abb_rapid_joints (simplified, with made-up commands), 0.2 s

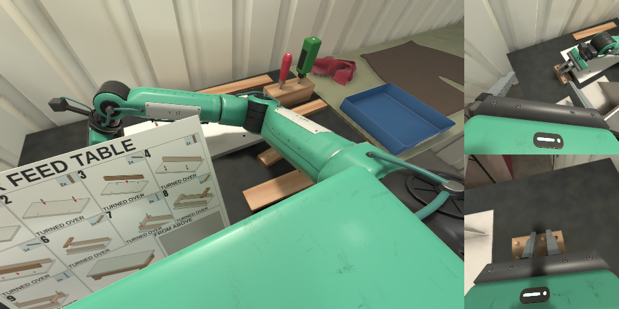R joints 68 6 -71 88 -103 63 -15, 561 212 56, 1 68 -74, 100 -2 0, 20. L joints 17 100 6 118 -65 61 -7, 511 403 295, 57 -41 -71, -58 -81 0, 110. Torso joints 547. Base. Head -25 55. Camera 120 -28 487, 52 -25 -82, -43 -91 0
T_ROB_R: MoveAbsJ [68.3,6.1,-70.9,87.9,-102.7,63.2,-15.0], v10, fine, tool0;
T_ROB_R: g_MoveTo 19.7;
T_ROB_L: MoveAbsJ [16.7,99.7,6.1,117.6,-65.4,60.6,-6.9], v10, fine, tool0;
T_ROB_L: g_MoveTo 110.0;
Set_torso [546.8];
Set_base [0.0,0.0,0.0];
Set_head [-25.2,54.6];

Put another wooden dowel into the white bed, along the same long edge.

T_ROB_R: MoveAbsJ [67.7,6.2,-71.3,87.5,-103.0,62.7,-15.4], v50, fine, tool0;
T_ROB_L: MoveAbsJ [16.8,99.7,6.0,117.6,-65.4,60.6,-6.9], v10, fine, tool0;
